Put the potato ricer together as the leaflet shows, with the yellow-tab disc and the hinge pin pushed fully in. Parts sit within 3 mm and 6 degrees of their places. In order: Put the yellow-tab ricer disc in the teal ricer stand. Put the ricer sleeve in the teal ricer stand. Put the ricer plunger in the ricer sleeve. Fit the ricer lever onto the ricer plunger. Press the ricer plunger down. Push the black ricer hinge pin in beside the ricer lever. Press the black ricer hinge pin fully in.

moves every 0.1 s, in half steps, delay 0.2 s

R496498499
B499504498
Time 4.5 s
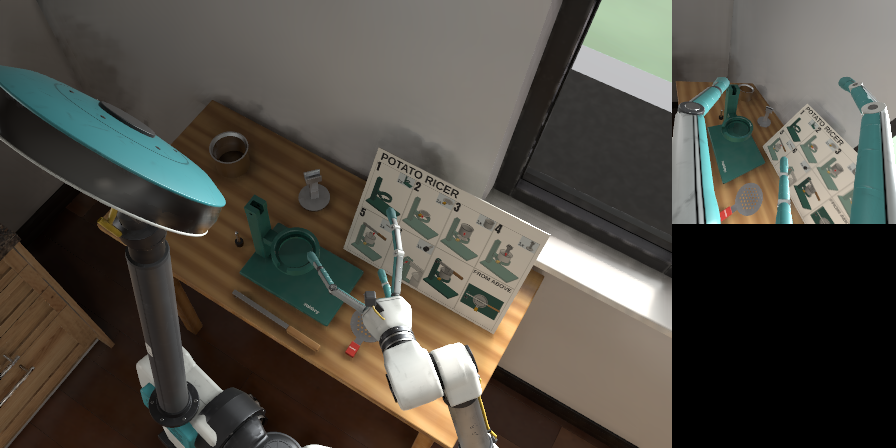C561 R514780389473526593596512524175t500404700i583548700m417548700e567833284

B497513494
B493526488
B490539482
B488550477
B487558473
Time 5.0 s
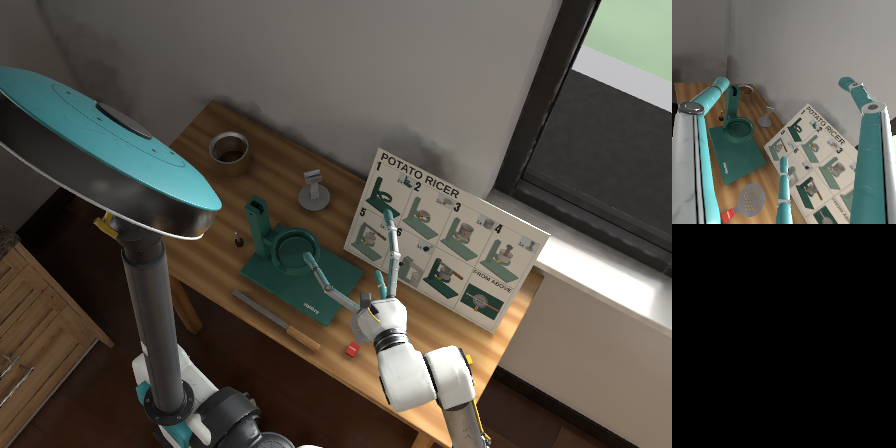C561 R511780389475525594597513522175t500404700i583548700m417548700e562833284

B485563470
B484564469
B484563470
B486559472
B488553475
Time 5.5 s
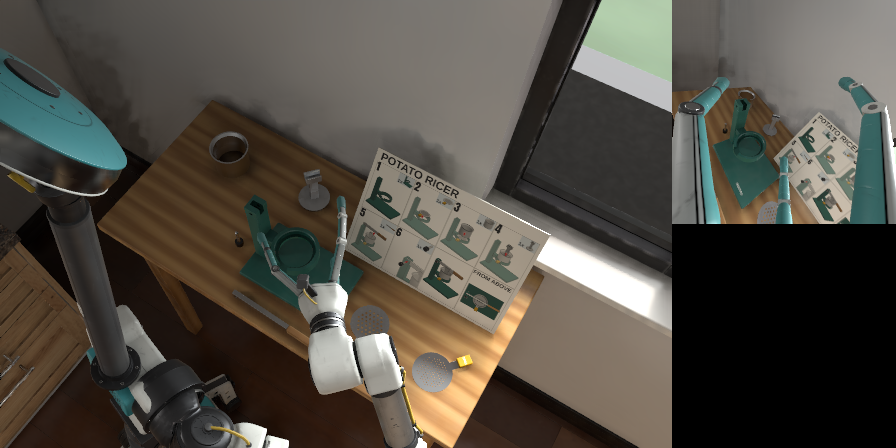C561 R489780397485526595599512512175t500404700i583548700m417548700e532832287

B490543479
R503498496 B492532484
B495519491
hold
hold
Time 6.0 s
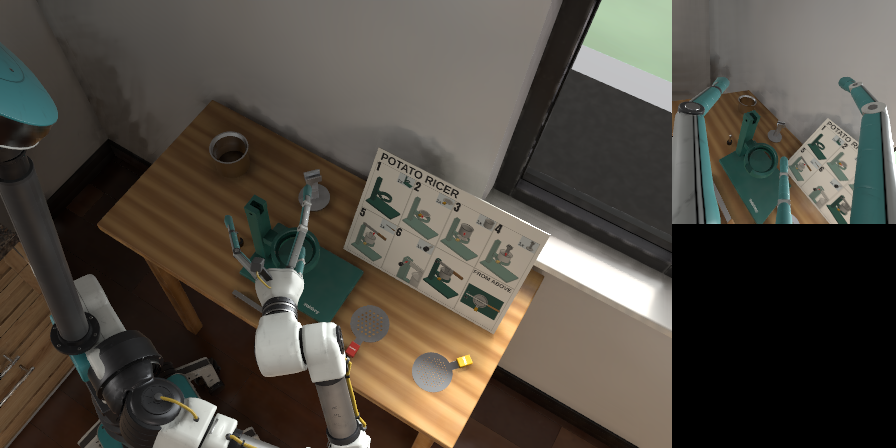C561 R474780403492526596599512504175t500404700i583548700m417548700e506834288

hold
hold
hold
hold
R493496505 B500500500
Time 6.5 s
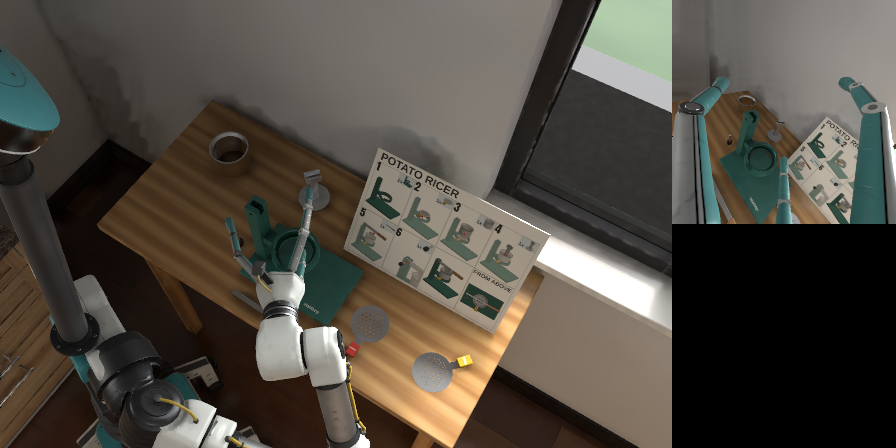C561 R475780402492525596599513504175t500404700i583548700m417548700e505834288

R499500504498502500500
R509504507496504501500
R522512515489506504500
R535522525485510506500e501484494
R550532532478514509500e501474490
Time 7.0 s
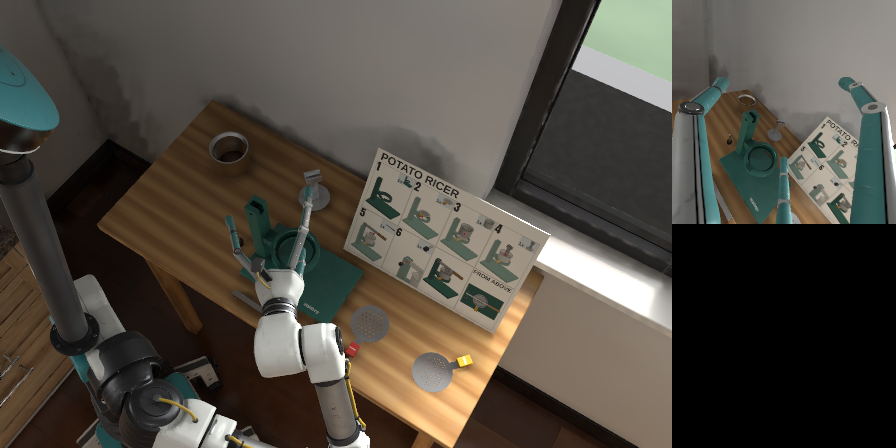C561 R476780403493527596599513503175t500404700i583548700m417548700e505833289

R565542536474518510500e500464486
R580552536470524512500e502460488
R596562535466530513500e500452484
R614574525462536512500e499448482
R629582513459542514500e497444481
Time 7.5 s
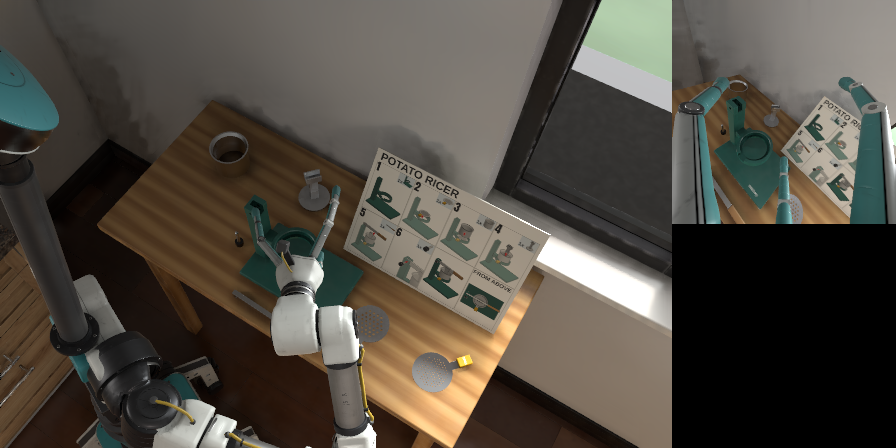C561 R488789409501541591598519490175t500404700i583548700m417548700e506827289

R640590499457546514500e495444479
R651594480456552514500e492442473
R658596459456554514500e490442474
R661594437458558512500e486444470
R660592415460560512500e485452467
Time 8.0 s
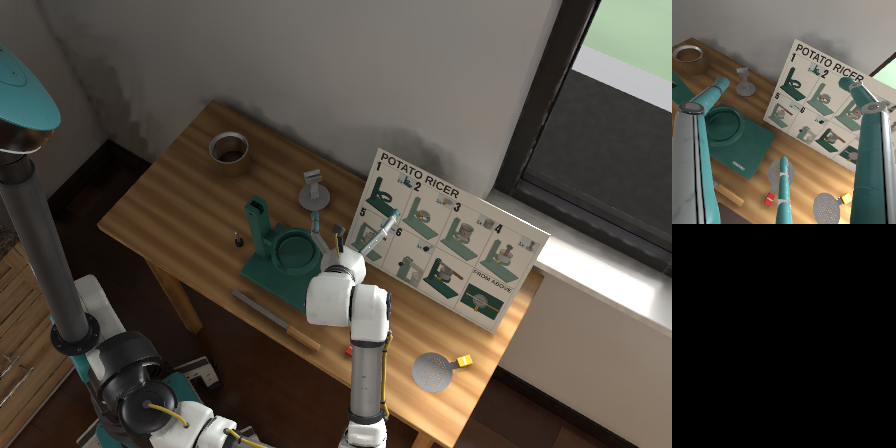C561 R516808408519565573588522458175t500404700i583548700m417548700e506816286

R655590398460562510500e483454465
R645582382462560509500e483460467
R632572374467558507500e482464469
R616562372469556507500e482470469
R598554375473550506500e485476476
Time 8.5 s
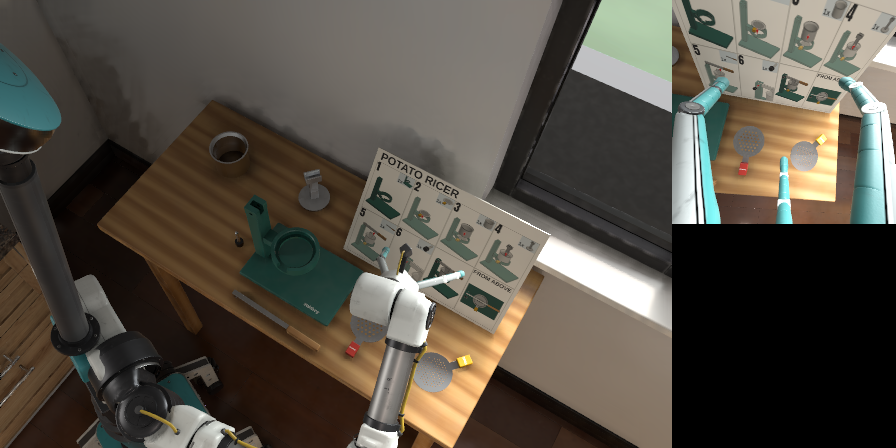C561 R547827388535583542563512423175t500404700i583548700m417548700e503806281

R580544385477544505500e485480476
R563536400481536503500e490486484
R546526420486530502500e492490487
R529516442490520502500e494494489
R515508466494512501500
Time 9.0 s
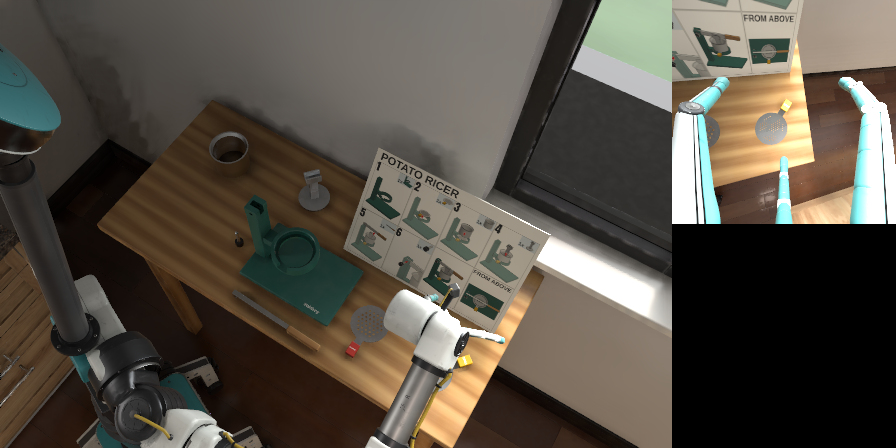C561 R566838364540590517536501407175t500404700i583548700m417548700e500801276

hold
hold
hold
hold
hold
hold
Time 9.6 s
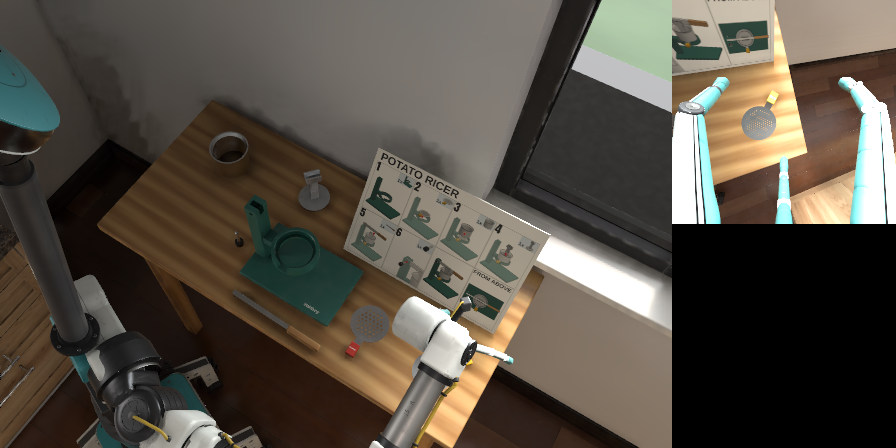C561 R569840357541591511529498404175t500404700i583548700m417548700e499800274

R496494501
R494494501
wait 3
R506500503497500506500t500502500i498499500m502499500
R514504504494500511500t500508500i493496500m507496500
R519518507491502517500t500512500i490494500m510494500
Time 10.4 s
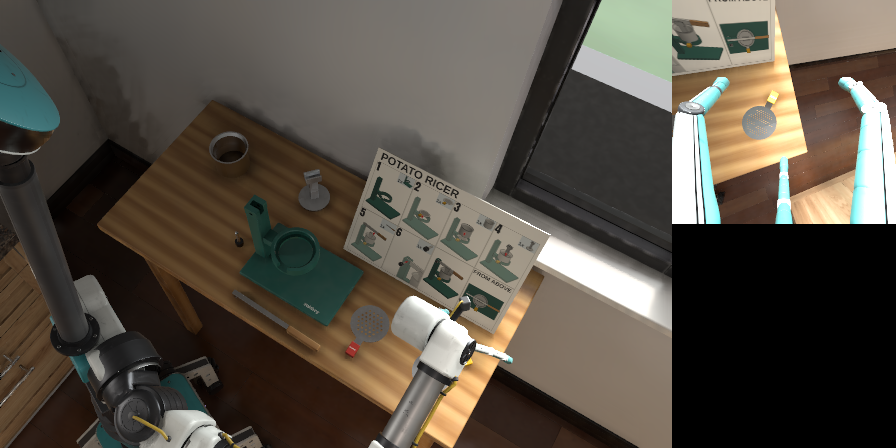C561 R568839357541591511529498404175t500404700i583548700m417548700e499800275

R521530509491502519500t500511500i490495500m510495500
R519540507491502519500t500511500i491495500m509495500
R517544507491500519500t500511500i491495500m509495500
R517546507491500519500t500511500i491494500m509494500
R517546507491500519500t500511500i491494500m509494500
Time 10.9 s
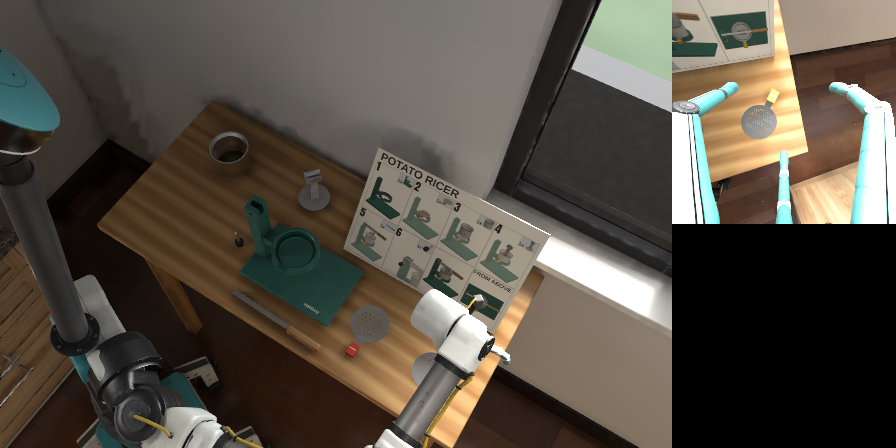C561 R571844358531595506529497404148t500420700i570540700m430540700e502799281

R515548506491500519500t500511500i490494500m510494500
R515548506493500519500t500511500i490495500m510495500
R513548506493500519500t500511500i490495500m510495500
R514548504491502519500t500511500i490494500m510494500
R512550504491502519500t500511500i490494500m510494500
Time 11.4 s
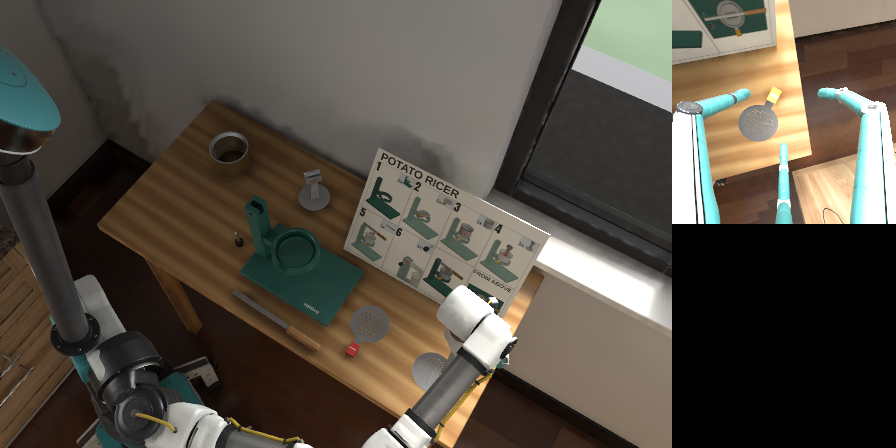C561 R574854359518598501529495405111t500439700i554531700m446531700e506801290

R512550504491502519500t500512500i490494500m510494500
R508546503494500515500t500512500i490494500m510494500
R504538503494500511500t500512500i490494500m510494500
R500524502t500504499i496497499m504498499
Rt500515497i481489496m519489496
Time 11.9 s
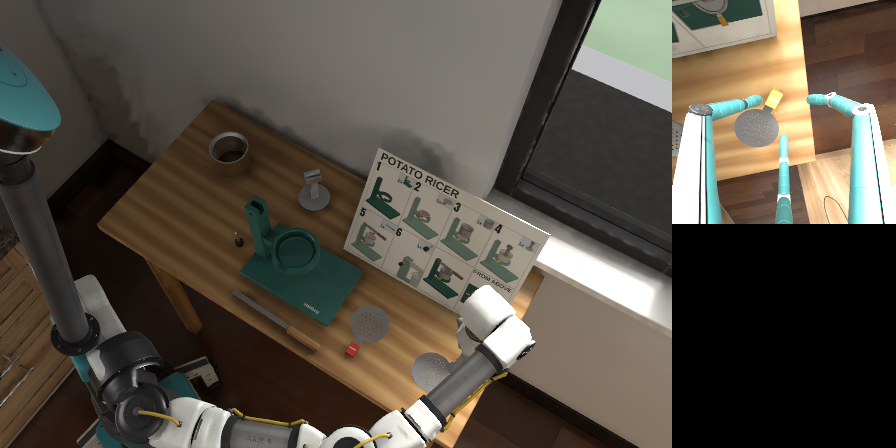C561 R577864359505600495529494405074t500458700i538522700m462522700e509803301

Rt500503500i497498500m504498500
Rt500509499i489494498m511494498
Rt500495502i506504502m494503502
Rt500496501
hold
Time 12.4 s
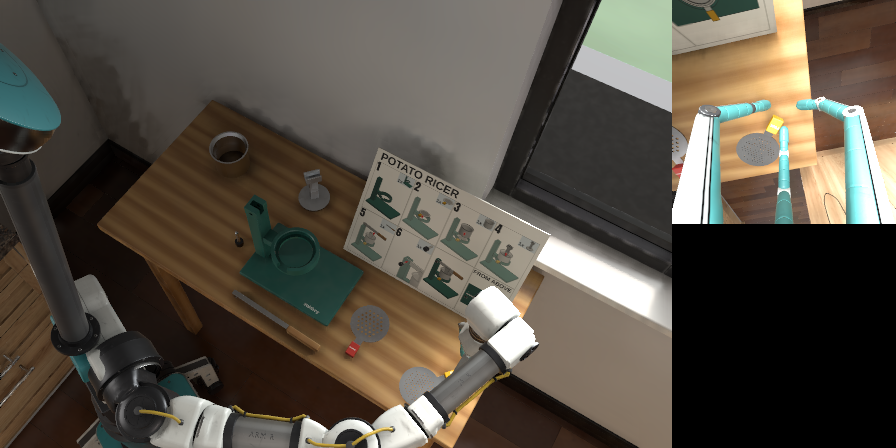C561 R577867359502600494529493405044t500471699i525514698m476514698e509805303

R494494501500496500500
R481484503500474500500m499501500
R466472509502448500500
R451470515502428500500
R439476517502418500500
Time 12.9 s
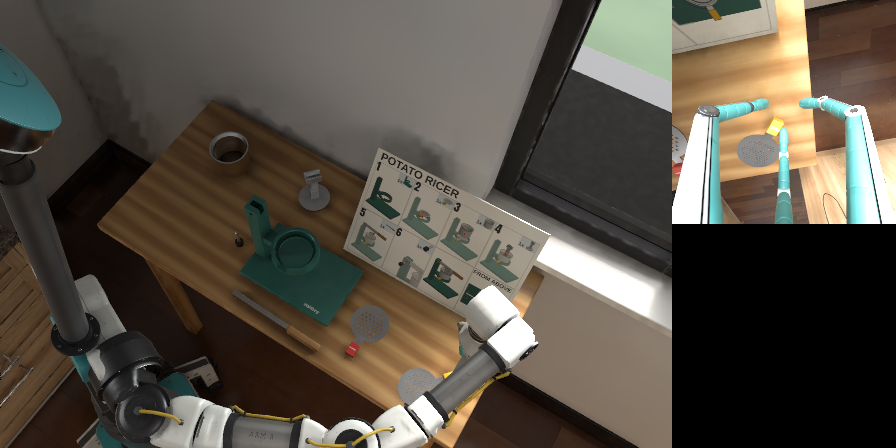C561 R576867359502600494532493406054t500467700i529517700m471516700e509804303

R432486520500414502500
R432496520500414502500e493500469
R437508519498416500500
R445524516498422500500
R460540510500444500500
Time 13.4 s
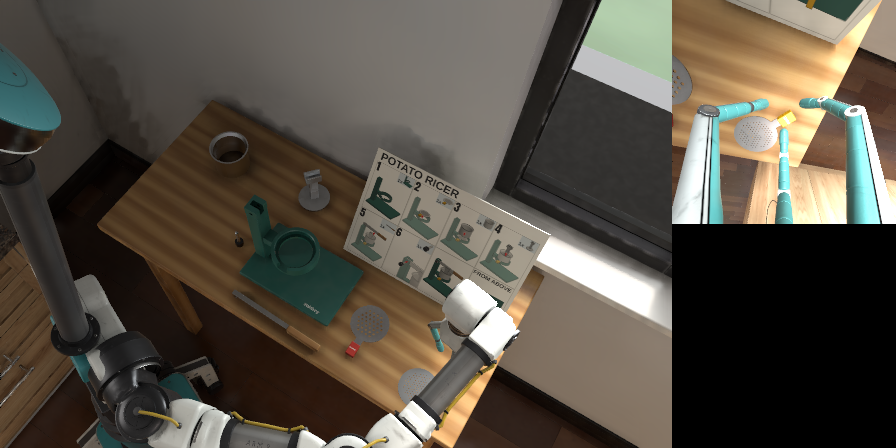C561 R566863363505600496575494434054t500467700i529517700m471517700e508804296

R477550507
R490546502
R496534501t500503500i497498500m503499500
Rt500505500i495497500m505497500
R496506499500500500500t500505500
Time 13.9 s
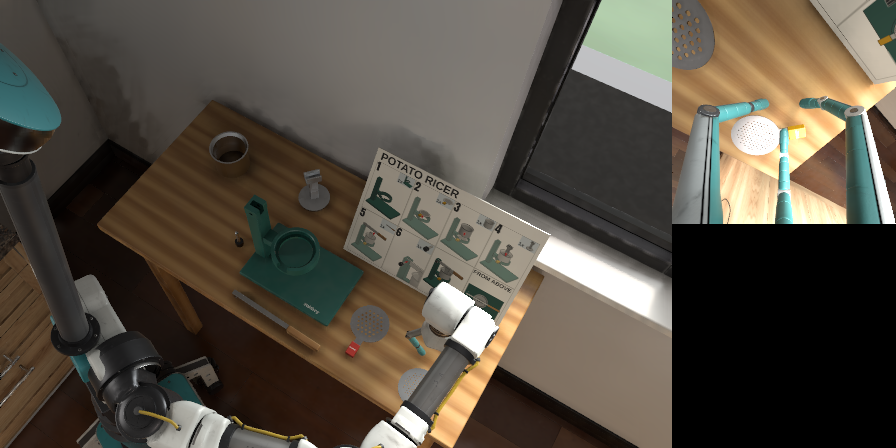C561 R559871365506600498593494465054t500467700i529517700m471517700e507806292

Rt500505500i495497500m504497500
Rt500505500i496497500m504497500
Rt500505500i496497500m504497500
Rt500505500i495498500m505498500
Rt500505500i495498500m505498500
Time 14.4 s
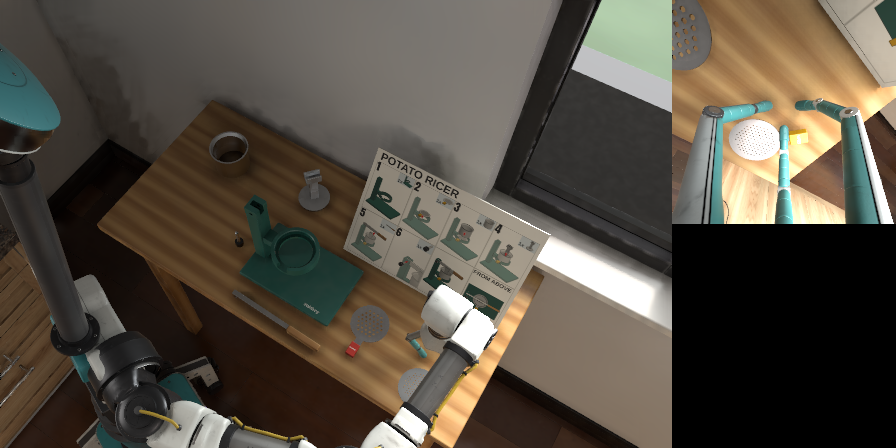C561 R559873365506600498593494465039t500474700i522512700m477513700e507807291

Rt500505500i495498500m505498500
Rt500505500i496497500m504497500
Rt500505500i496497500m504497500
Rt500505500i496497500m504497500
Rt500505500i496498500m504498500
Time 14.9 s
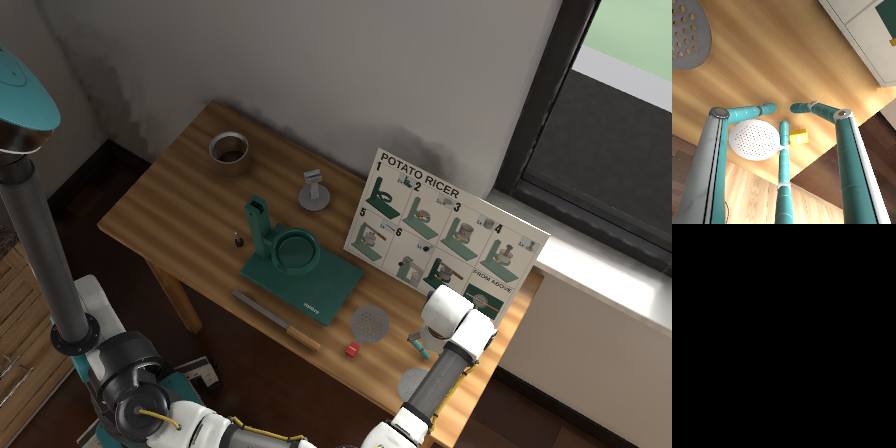C561 R559873365505600498593494465023t500481699i515509700m485509700e507807291

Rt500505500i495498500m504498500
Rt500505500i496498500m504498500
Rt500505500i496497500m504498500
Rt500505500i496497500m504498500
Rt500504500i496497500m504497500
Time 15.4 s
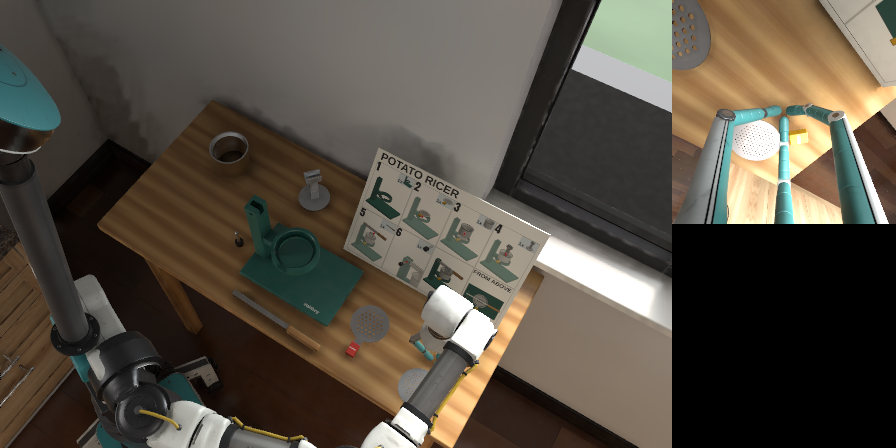C561 R559873365506600498593494465007t500489699i508505700m491505700e507807291

Rt500505500i496498500m504497500
Rt500507497i490495496m509495496
Rt500520491i474485486m526485486
Rt500532484i460477474m540477475
Rt500534482i457475471m543475472
hold
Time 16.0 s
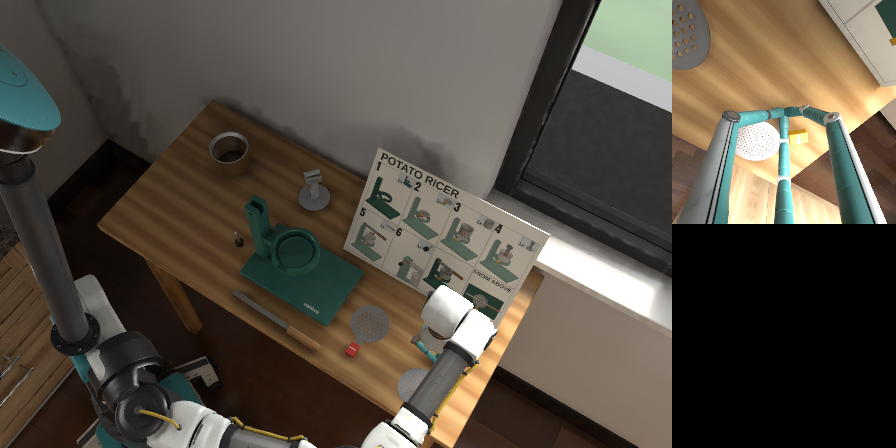C561 R559873365506600498593494465000t500495699i504503700m496503699e507807291

Rm542475472
Rt500532484
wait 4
R498472500500504500500t500526487i463477476m536478477
R500450498500512500500t500504496i486491490m513491490
R508440489500532500500t500479501i515507499m485507499
R514448476500554500500t500472503i525514501m475514501
R523466465500572500500t500475503
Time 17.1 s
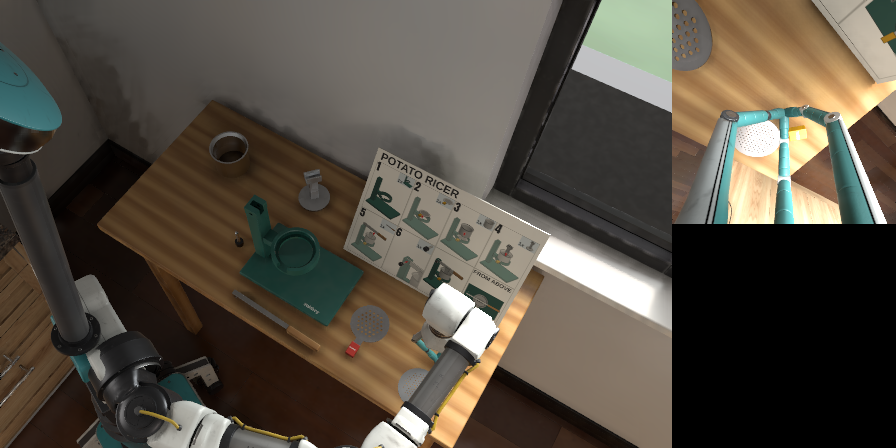C561 R560870365505600498592494462000t500494697i504502698m496502698e507807292

R529478458500580500500i513508501
R531488454500582500500
R531496452500582500500t500499500
R529510458498576498500
R523520467498566498500
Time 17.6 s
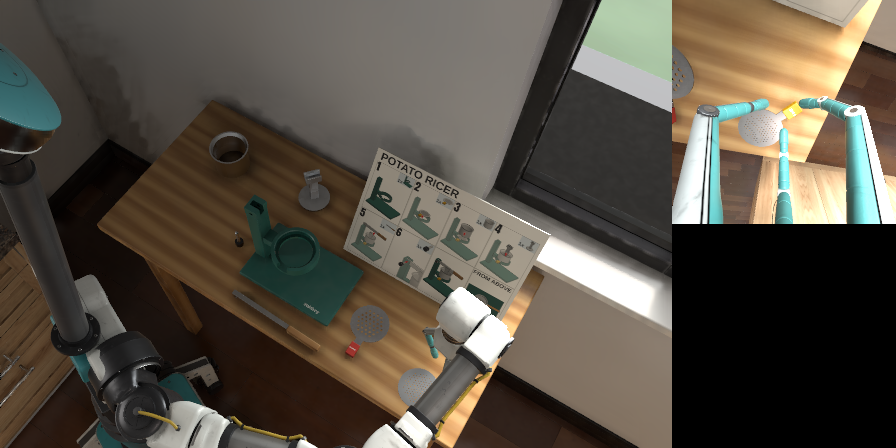C561 R564864358503600496564495424053t500467699i528516699m471516700e507805291

R513520480498544498500e502504502
hold
R499504496500510500500
hold
hold
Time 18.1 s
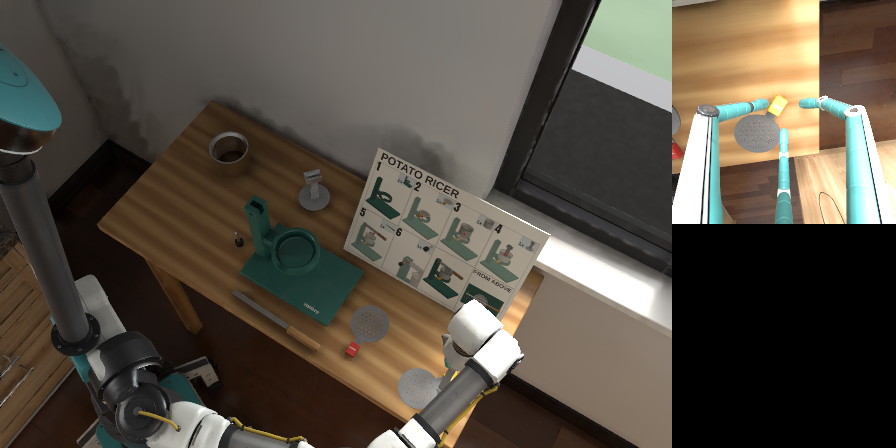C561 R568867352502600494534494406053t500467699i529516699m471516700e507805291

hold
R496514497500502500500
R497530495
R497536495
R498530498
hold
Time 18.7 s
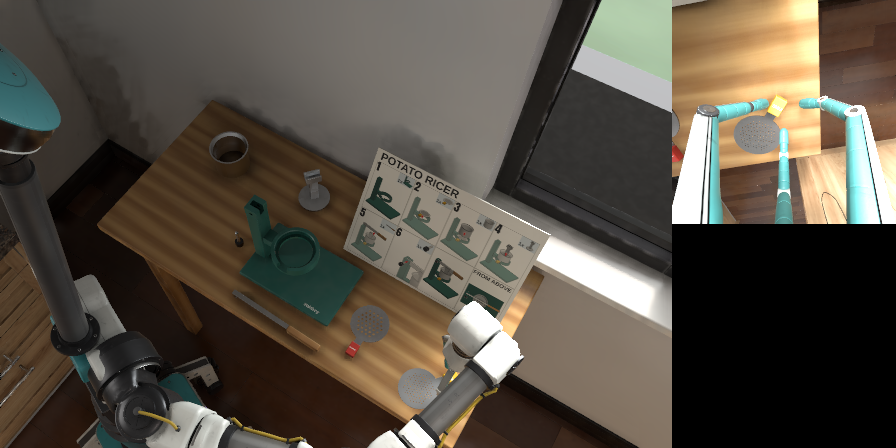C561 R568869352502600494533494406053t500467699i529516699m471516700e506806290

hold
hold
Rt500502500i498499500m503499500
Rt500504500i496498500m505498500
Rt500504500m505497500
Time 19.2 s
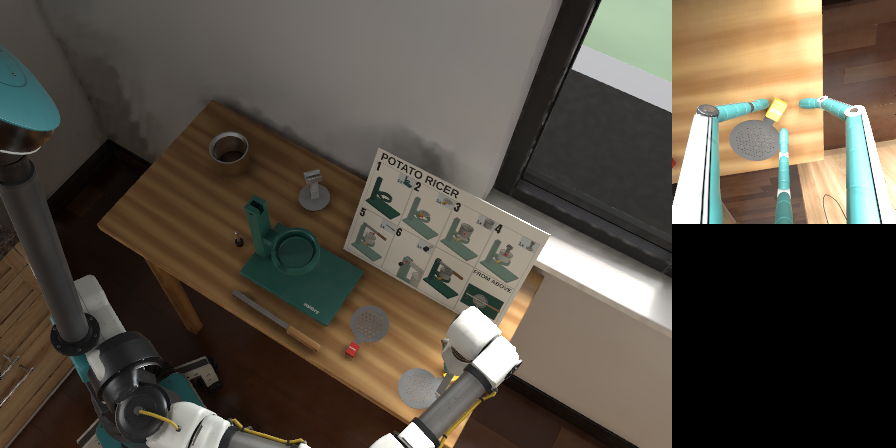C561 R568873352502600495533494406053t500467699i529516699m471516700e506807290

Rt500504500i496498500m504497500
Rt500504500i496498500m504497500
Rt500504500i496498500m504497500
Rt500504500i496498500m505498500
Rt500504500i496498500m505498500
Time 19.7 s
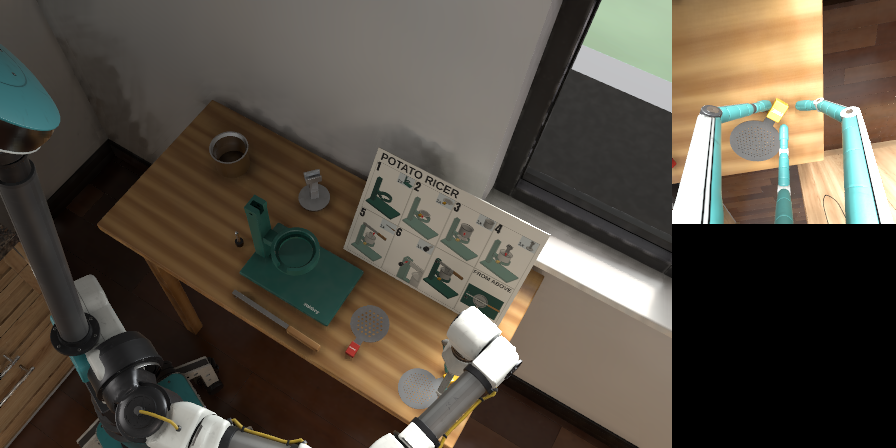C561 R568873352502600495533494406040t500472699i522513699m479512700e506807290

Rt500504500i496498500m505498500
Rt500504500i496497500m504497500
Rt500504500i496497500m504497500
Rt500499500i496497500m504497500
Rt500506498i493495497m508495497
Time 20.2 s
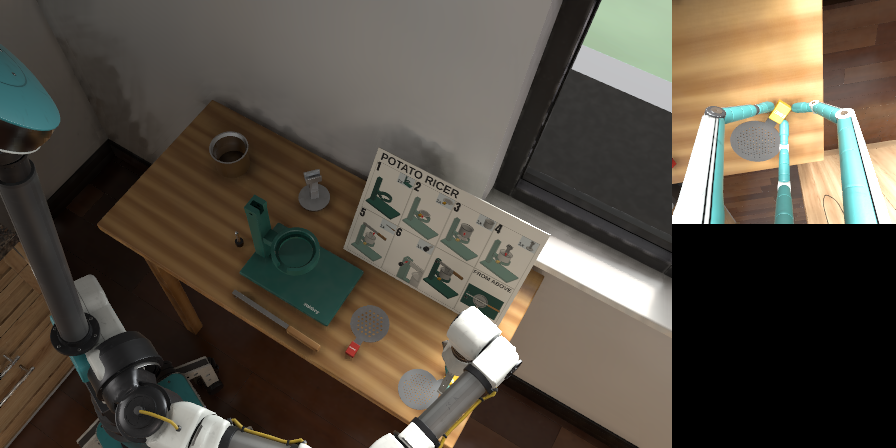C561 R568873352502600495533494406027t500476699i517510699m486509700e506807290

Rt500520493i477486490m523486489
Rt500534487i465479481m534479480
Rt500537485i469477482m531476480
Rt500538485i474477484m528474482
Rt500536486i475476484m527473482
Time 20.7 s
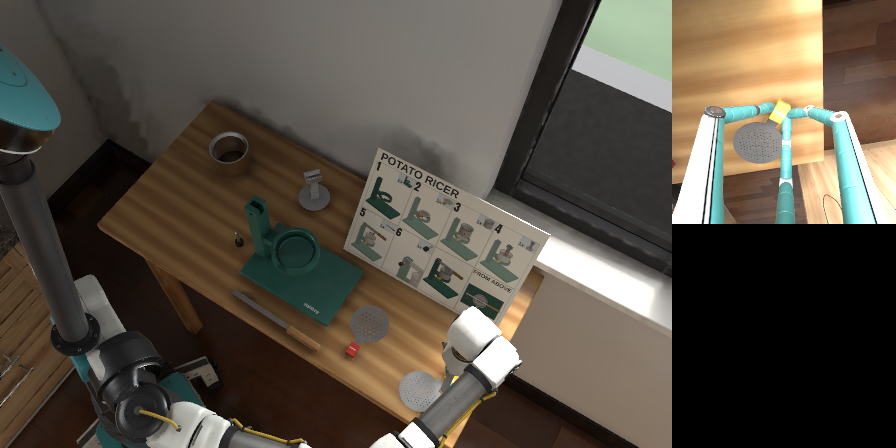C561 R568873352502600494533494406013t500478698i505507696m497507696e506807290

Rt500535487i475475484m526472482
hold
Rt500535486i476475484m525471482
hold
Ri469478480m532477479
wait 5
R494466501500510500500
R489434504500520500500
R472400514500540500500
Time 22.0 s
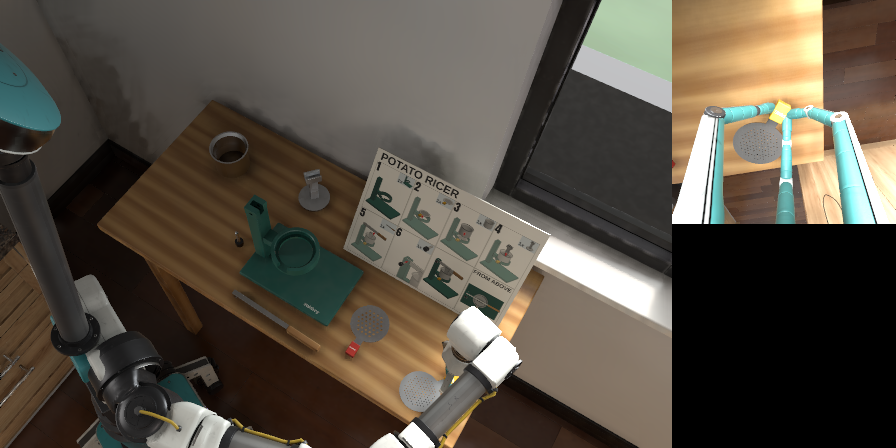C561 R568873352502600494532494406012t500479698i504507696m497507696e506807290

R452384525500556502500i469478481
R428382536500568502500
R410390545499574504500
R397400551499576504500
R388412556499578504500e496458514
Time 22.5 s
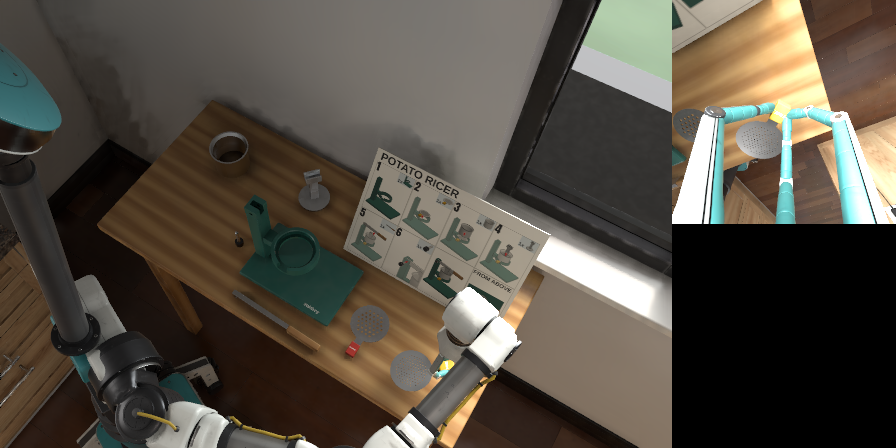C561 R561855355499600495502495400012t500479698i504507696m497507696e506802291

R382420559499578504500e491450507
R378428559499578504500e487442506
R376434560501578504500e489450508
R373440562501578504500e492460513
R371446562503578505500e494466515
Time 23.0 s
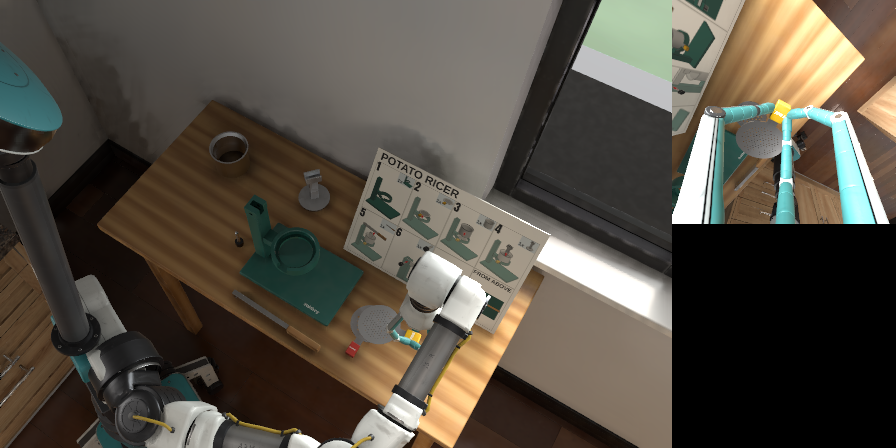C561 R540839367496600496453494412012t500479698i504507696m497507696e505793293

R371450564503578505500
R369452563503578505500
R367454563504578503500
R367462565504578503500
R367466567504578503500
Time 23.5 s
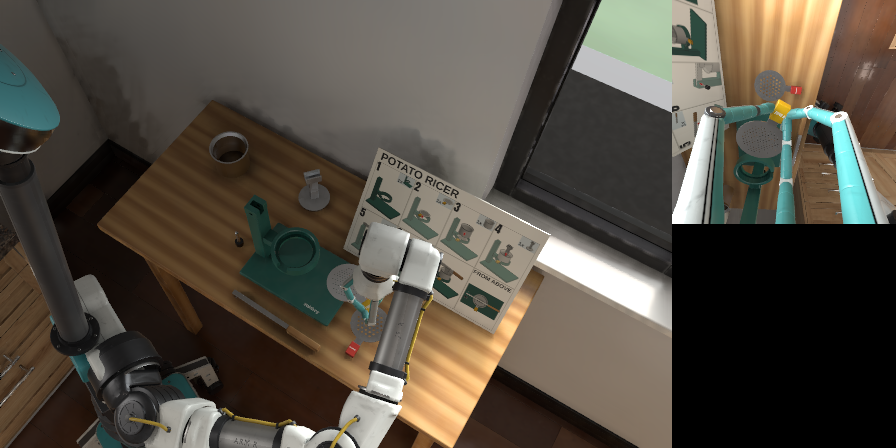C561 R515829380493600501415495447012t500479698i504507696m497507696e503785296

R363472566504578503500e491460535
R363478566504578503500e488454543
R363488566504578503500e485452544
R363502564504578501500e484454550
R370526561504578501500e484458550
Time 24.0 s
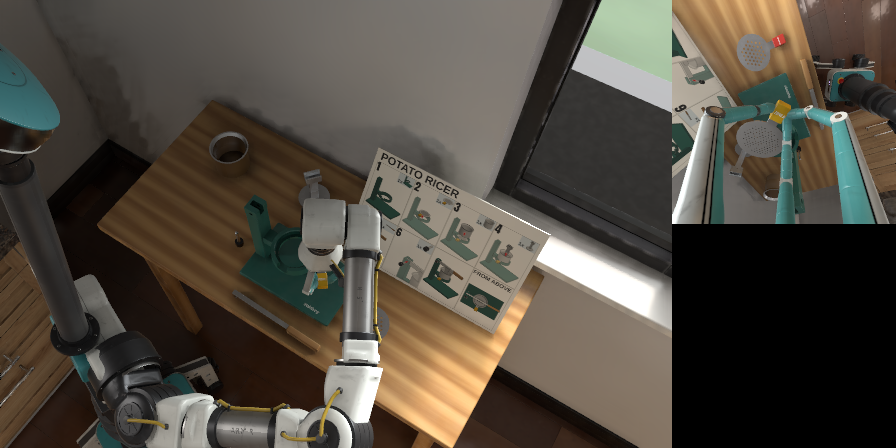C561 R490824393495600506400495496012t500479698i504507696m497507696e502777303

R382550557504576501500
R411572541504566501500
R442580526504552501500
R468562511504534501500
R485536504
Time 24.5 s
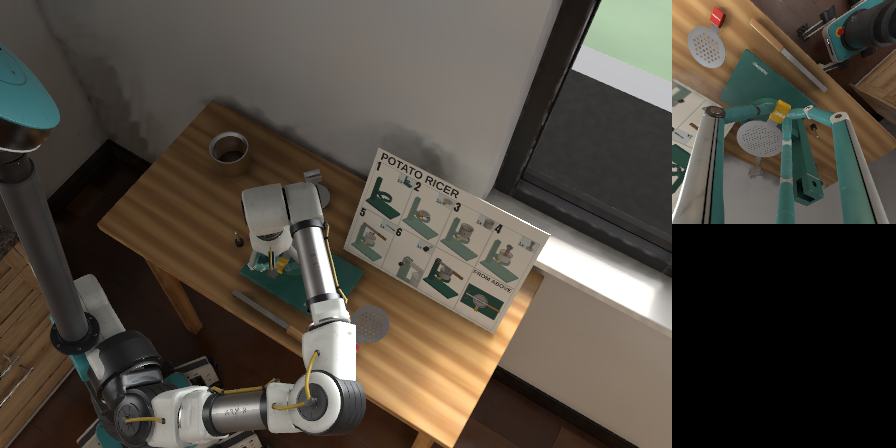C561 R468832405500600510410496543012t500479698i504507696m497507696e499768314

hold
hold
hold
R498498500
R498498500500500500500
hold
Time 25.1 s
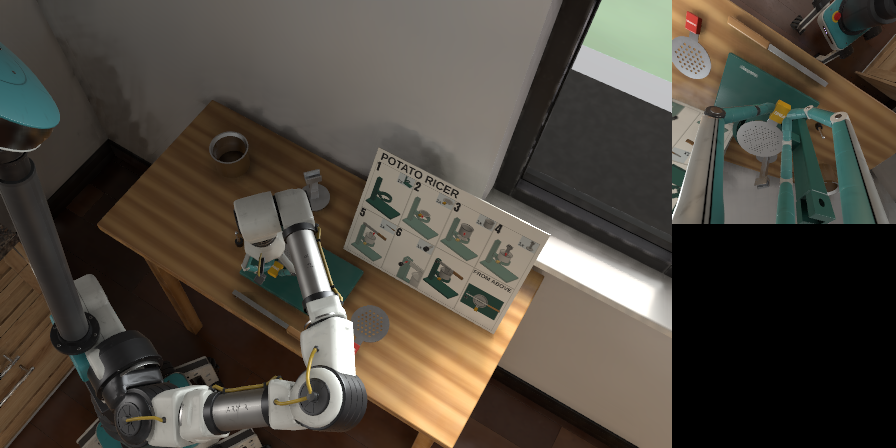C561 R466838406501599511416494553012t500479698i504507696m497507696e499769316

hold
R498500500
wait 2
R492510499501504494500
R488522496503506490500
R488532496503506490500
R490532499
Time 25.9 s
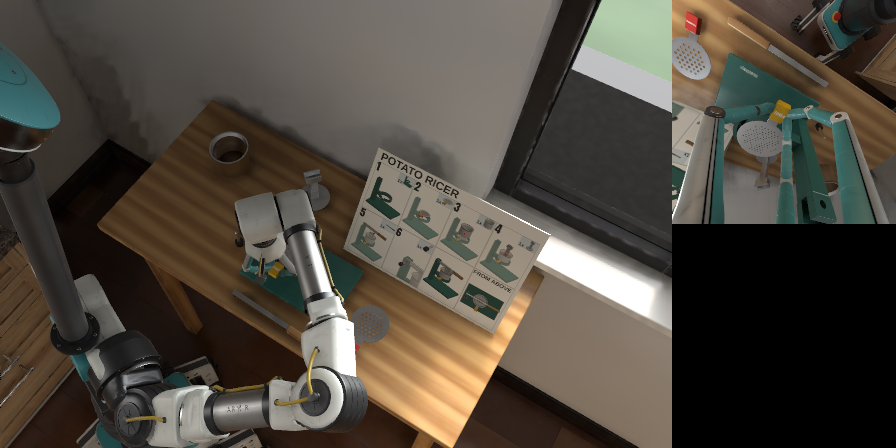C561 R466839406501599511416495554012t500479698i504507696m497507696e499769316

R494526499
R496518499t500526491i476483487m524481486
Rt500509497i492494496m509493496
Rt500499500i501500500m500501500
Rt500499500i501501500m499501500
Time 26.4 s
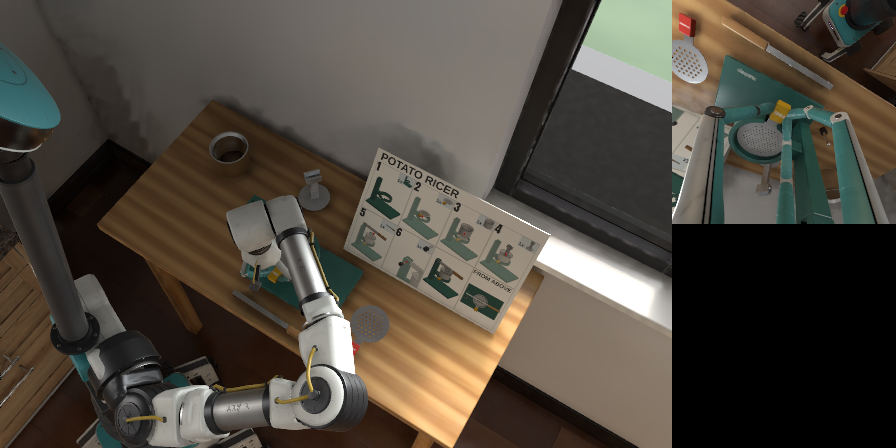C561 R465845405505599512417497556012t500479698i504507696m497507696e500770316

Rt500499500i501501500m499501500
R498498502t500499500i501500500m498500500
Rt500498500i501500500
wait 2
Rt500502500
Rt500503500
Rt500504500
Rt500504500
Rt500504499
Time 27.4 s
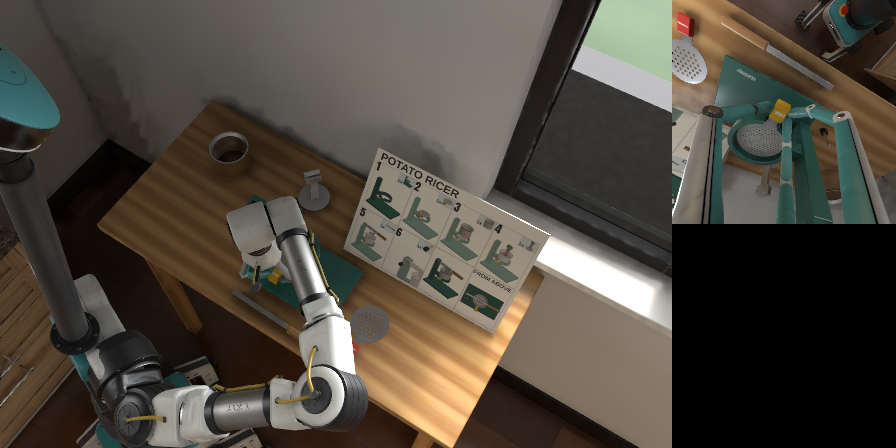C561 R466845405505599513417497556019t500475698i508509696m494509697e500770316

Rm500500499
hold
Rt500503499m500499499
Ri501499499
Rt500502499i502499499m499499500
Rt500501499
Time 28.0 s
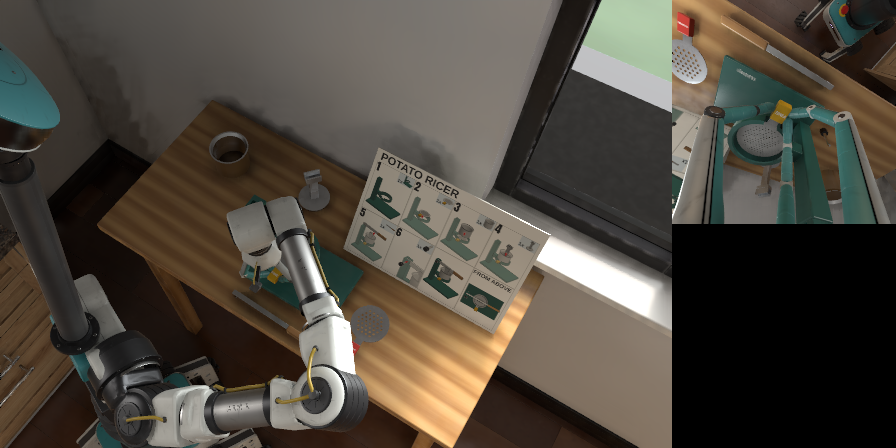C561 R466845405505599513417497556019t500478698i508511696m494511696e500770316

Ri502499500m498499500
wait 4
R496470499t500501500
R492440501500502500500t500500501i504500501m497500500
R468410509503504505500t500491502i517505503m482506502e481466495
R437396517507506509500t500482501i526510503m474510502
R400404536510508516500t500480501i523511502m476510502
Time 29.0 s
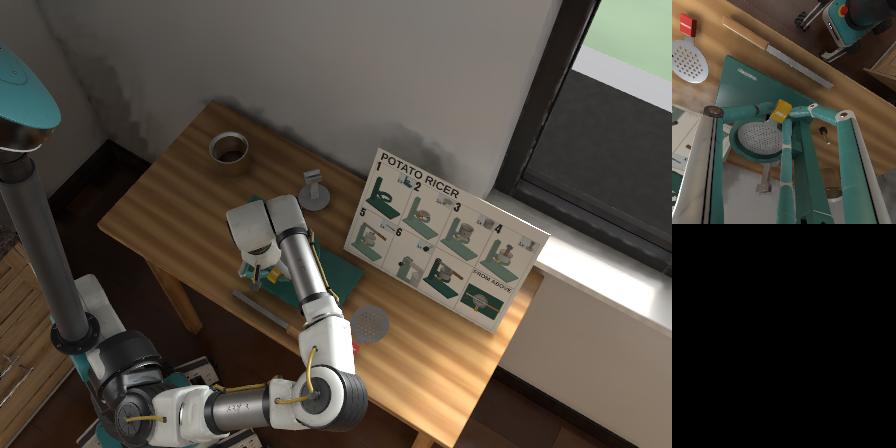C561 R465842405505599513417497556022t500477698i511510696m491510696e499769316

R373422550511508518500t500482500i517509501m482509501
R360444570511508520500t500484501i513508501m486508501
R360460586511510520500t500484500i514508500m485508500
R367472606513510520500t500483500i514509500m485509500e465472600
R381484622513510522500t500486500i513508500m487508500e464482606
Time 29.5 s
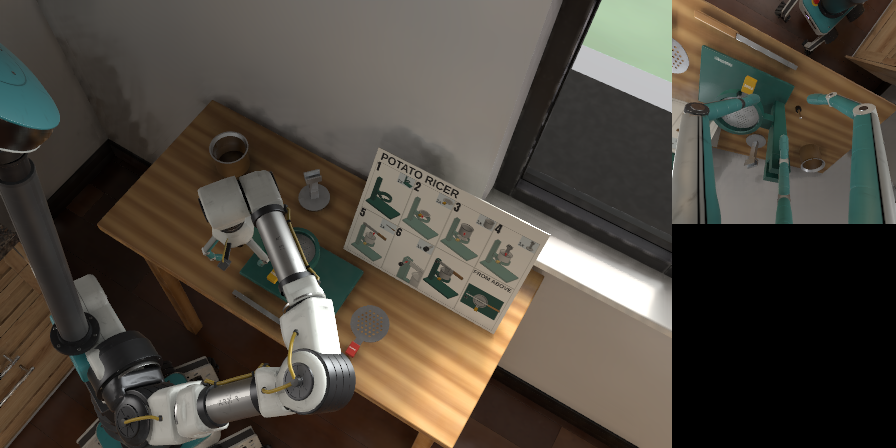C561 R448826413497598518421487559086t500449699i543524700m458524699e494760323

R402494639513508522500t500493500i508505500
R427504653513508522500
R455512663513510522500
R481518667513510522500
R507526667513510522500
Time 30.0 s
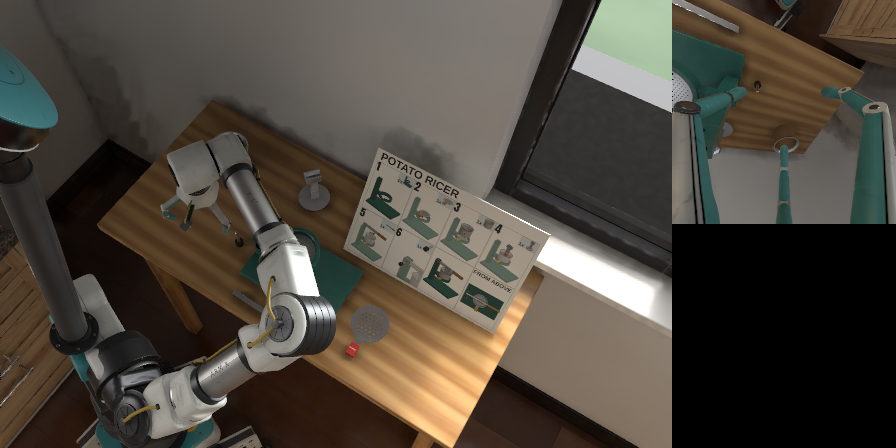C561 R426822437485595526427472563125t500431700i560535700m441535700e486756345

R528532666515510522500
R547542663513510520500
R558550656513510520500
R561566647513508520500
R557578630513508520500
